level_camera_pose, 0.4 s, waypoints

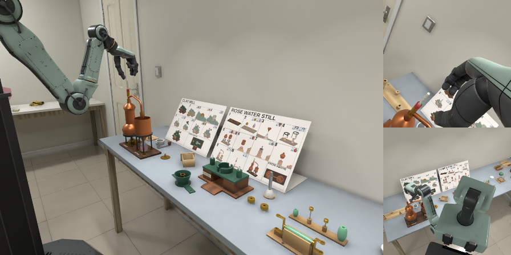R -353 49 1275, 12 97 21, 55 -24 80, 49, tips 19 22 148, 31 90 150, 8 90 150, -13 49 79. Base. Camera 486, 0 27 96, 100 1 0
R412512569512597521555476580049t500500500i500500500m500500500r500500500 B500500500

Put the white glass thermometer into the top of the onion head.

R420512554518595526554469578060t500494500i500506500m500506500r500499500
